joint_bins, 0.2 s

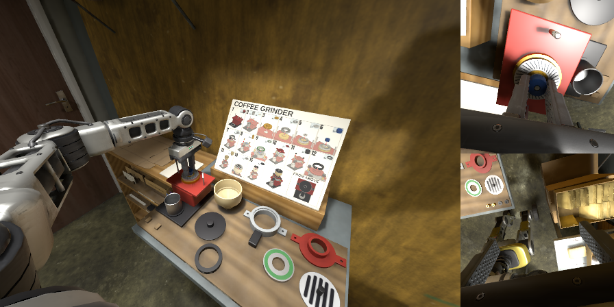R joints 169 48 -126 94 -40 115 -139, 301 -278 541, 0 0 -100, 0 -100 0, 110. L joints 74 65 -77 79 84 -87 -75, 475 433 149, 0 0 -100, -100 -1 0, 22. Torso joints 475. Base. Camera 117 45 549, 72 43 -54, 51 -86 0

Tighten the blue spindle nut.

128 129 128 130 128 127 128 255 129 128 126 128 129 130 43 33 130 128 128 128
